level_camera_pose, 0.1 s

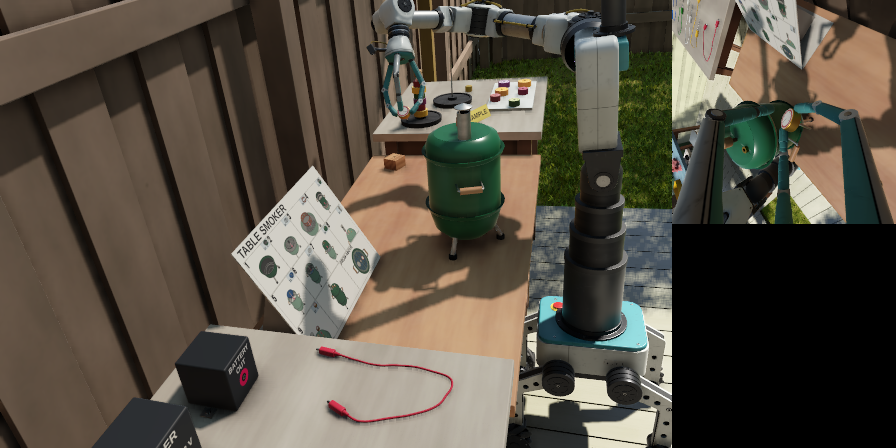R 112 503 1547, -8 81 -59, 25 59 77, 37, tips 0 -24 200, 22 12 199, -22 12 199. Base. Camera 1578, -7 47 88, 99 14 0
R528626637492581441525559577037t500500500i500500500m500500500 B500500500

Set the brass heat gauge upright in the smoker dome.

R537613631490566425517575564022i495499499m506498499
